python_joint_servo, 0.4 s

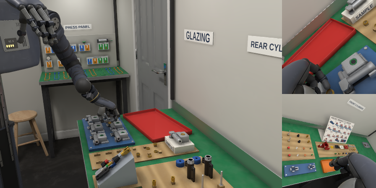R joints 98 59 -66 126 78 -97 63, 460 -217 511, 0 0 -100, 100 0 0, 96, tips 15 -12 123, 21 106 124, 4 106 125, -13 107 122, -28 104 102. L joints -16 42 -32 123 -14 -84 90, 336 291 65, 2 2 -100, -75 -66 -2, 5, tips 18 -32 107, 18 -59 108, 7 -44 66, -10 -42 58, -22 -41 53. Torso joints 875. Base. Camera 1046 -774 566, -43 86 -27, 90 44 -3
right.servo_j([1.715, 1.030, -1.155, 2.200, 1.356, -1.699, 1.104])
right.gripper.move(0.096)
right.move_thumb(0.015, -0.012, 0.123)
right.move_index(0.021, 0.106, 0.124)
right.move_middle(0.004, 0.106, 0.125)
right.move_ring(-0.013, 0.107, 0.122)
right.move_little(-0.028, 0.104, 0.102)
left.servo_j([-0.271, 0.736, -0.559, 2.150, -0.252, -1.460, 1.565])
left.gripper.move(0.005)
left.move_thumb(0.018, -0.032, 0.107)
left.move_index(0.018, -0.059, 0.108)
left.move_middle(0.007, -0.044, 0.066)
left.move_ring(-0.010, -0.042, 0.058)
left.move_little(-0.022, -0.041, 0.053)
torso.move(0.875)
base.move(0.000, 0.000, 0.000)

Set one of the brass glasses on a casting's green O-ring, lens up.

right.servo_j([1.716, 1.029, -1.155, 2.200, 1.355, -1.699, 1.105])
left.servo_j([-0.678, 0.996, -0.432, 2.246, -0.335, -1.277, 1.850])
left.gripper.move(0.002)
left.move_thumb(0.018, -0.033, 0.105)
left.move_index(0.019, -0.056, 0.106)
left.move_ring(-0.010, -0.042, 0.059)
left.move_little(-0.021, -0.040, 0.054)
